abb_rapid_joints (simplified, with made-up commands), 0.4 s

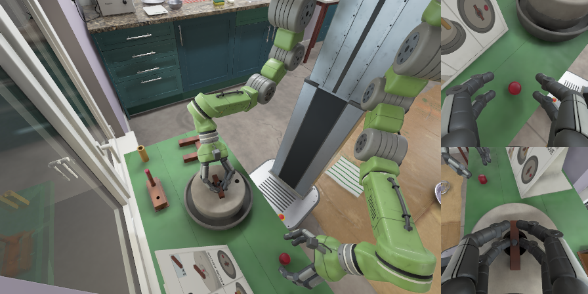R joints -4 -17 63 64 71 -107 66, 538 -14 101, 25 61 -75, 93 -37 0, 8, tips 18 -14 144, 18 10 144, -18 13 146, -18 -13 146. L joints 28 -21 75 45 76 -119 47, 512 260 59, 28 -51 -81, -87 -49 0, 70, tips 18 43 147, 18 -43 147, -18 -43 147, -18 42 147. Torso joints 689. Base. Camera 749 223 672, -43 -48 -76, -76 65 1
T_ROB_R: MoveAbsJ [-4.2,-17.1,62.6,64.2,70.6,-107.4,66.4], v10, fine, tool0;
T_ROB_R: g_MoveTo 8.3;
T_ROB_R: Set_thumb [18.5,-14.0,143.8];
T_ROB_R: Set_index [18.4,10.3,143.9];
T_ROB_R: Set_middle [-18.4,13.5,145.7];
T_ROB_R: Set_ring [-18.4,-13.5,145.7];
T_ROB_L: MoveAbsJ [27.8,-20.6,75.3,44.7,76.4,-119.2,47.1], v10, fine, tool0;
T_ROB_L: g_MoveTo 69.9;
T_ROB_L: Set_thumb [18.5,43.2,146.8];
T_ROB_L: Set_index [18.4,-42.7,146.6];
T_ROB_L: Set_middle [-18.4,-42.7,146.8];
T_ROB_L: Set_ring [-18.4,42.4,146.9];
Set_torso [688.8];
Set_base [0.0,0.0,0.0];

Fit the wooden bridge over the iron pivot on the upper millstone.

T_ROB_R: MoveAbsJ [-4.3,-17.1,62.5,64.1,70.5,-107.3,66.4], v10, fine, tool0;
T_ROB_R: g_MoveTo 5.7;
T_ROB_R: Set_thumb [18.5,-14.8,144.0];
T_ROB_R: Set_index [18.4,11.8,144.1];
T_ROB_R: Set_middle [-18.4,5.7,142.8];
T_ROB_R: Set_ring [-18.4,-5.8,142.8];
T_ROB_L: MoveAbsJ [27.7,-20.6,75.3,44.6,76.3,-119.2,47.1], v10, fine, tool0;
T_ROB_L: g_MoveTo 70.2;
T_ROB_L: Set_thumb [18.5,43.4,146.8];
T_ROB_L: Set_index [18.4,-42.5,146.8];
T_ROB_L: Set_middle [-18.4,-42.6,146.8];
T_ROB_L: Set_ring [-18.4,42.8,146.9];
Set_base [0.0,0.2,0.0];
